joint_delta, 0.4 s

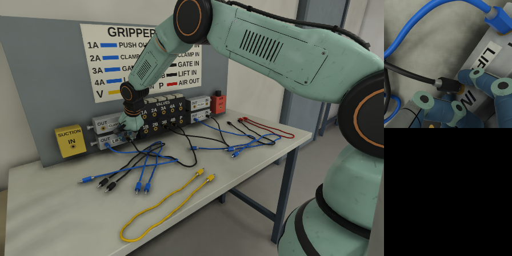R joints -10 55 67 -12 25 19, 715 113 51, 44 1 -90, 90 0 44, 33, tips 0 28 102, 20 11 147, -20 11 147. Torso joints 281. Base. Camera -57 398 413, 72 -59 -37, -63 -77 -1

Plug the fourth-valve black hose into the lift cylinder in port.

R496474561466460537501t500500500i500503500m500500500
